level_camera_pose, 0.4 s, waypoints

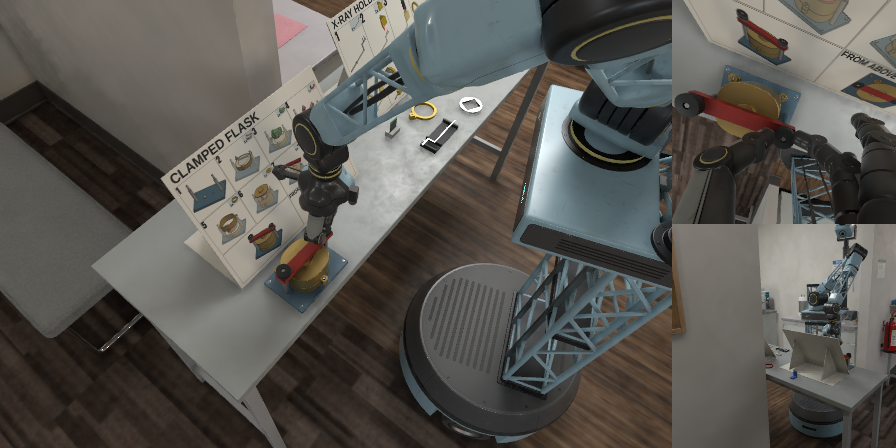R -22 811 547, -3 100 -2, 35 3 93, 21, tips 0 -24 175, 30 96 176, 0 21 177, -30 95 176. Base. Camera 924, 0 83 56, 100 0 0
R494703387497600498535503593021t500500500i500500500m500500500r500500500 B500500500

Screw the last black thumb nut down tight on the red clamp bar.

R495703387498600497564503577006t500522491m500468485
